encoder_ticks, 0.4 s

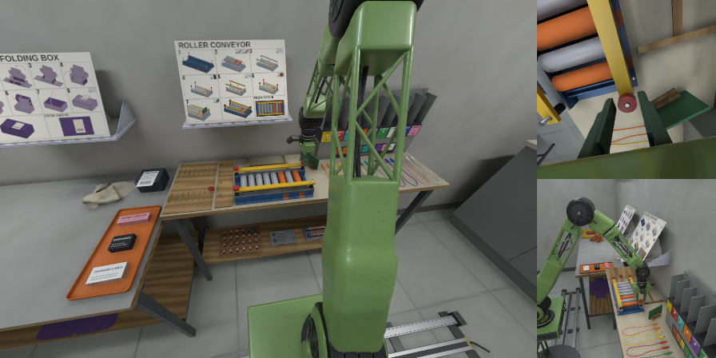R joints 9 28 115 0 36 82, 731 -105 78, 0 0 -100, 100 -1 0, 36. Torso joints 553. Base. Camera 24 182 627, 74 -11 -66, -15 -99 0
2148,2372,3359,2044,2462,2983,36,553,0,0,2048

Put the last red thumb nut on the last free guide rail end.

2117,2337,3377,2061,2470,2884,36,553,0,0,2048
